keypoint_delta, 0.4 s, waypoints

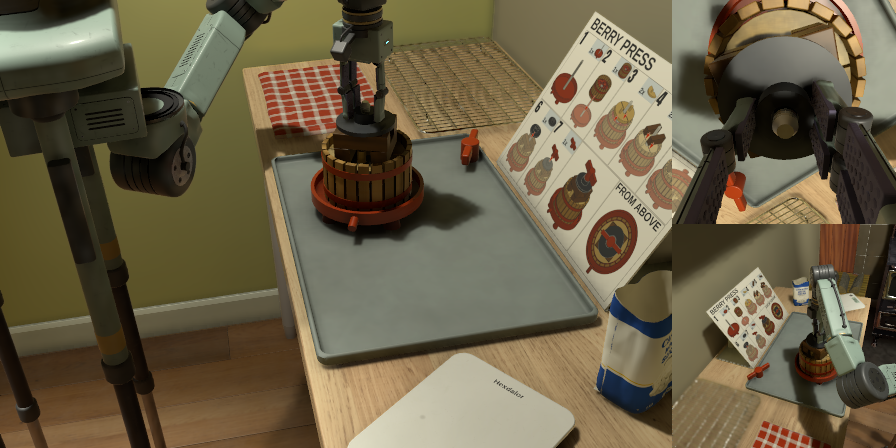R 26 568 1200, 1 100 0, -86 1 50, 39. Base. Camera 772, -2 56 83, 100 4 0

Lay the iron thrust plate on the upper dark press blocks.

R500501500511500494489500506 B500500500
